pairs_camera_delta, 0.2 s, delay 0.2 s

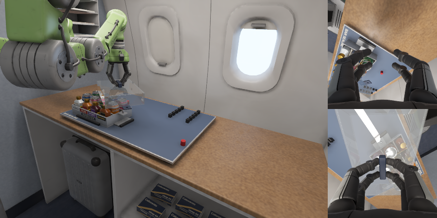R -206 -123 872, -5 92 38, -91 12 -40, 10, tips 19 -12 146, 18 14 146, -18 13 146, -18 -12 146. L -473 -191 1051, 12 91 38, -4 -38 92, 49, tips 19 32 146, 18 -33 146, -18 -33 146, -18 33 146. Base. Camera 435, 5 -92 -38

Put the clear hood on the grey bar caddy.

R: position x=-73 y=-15 z=+21 rotation rx=+1.3 ry=-22.9 rz=-9.2 grip=-10 thumb thumb_x=+0 thumb_y=+23 thumb_z=-11 index index_x=+0 index_y=-32 index_z=-18 middle middle_x=+0 middle_y=-29 middle_z=-16 ring ring_x=+0 ring_y=+30 ring_z=-17 | L: position x=+0 y=+0 z=+0 grip=-1 thumb thumb_x=+0 thumb_y=+0 thumb_z=+0 index index_x=+0 index_y=+0 index_z=+0 middle middle_x=+0 middle_y=+0 middle_z=+0 ring ring_x=+0 ring_y=+0 ring_z=+0 | base forward=+0 left=+0 turn_left=+0.0
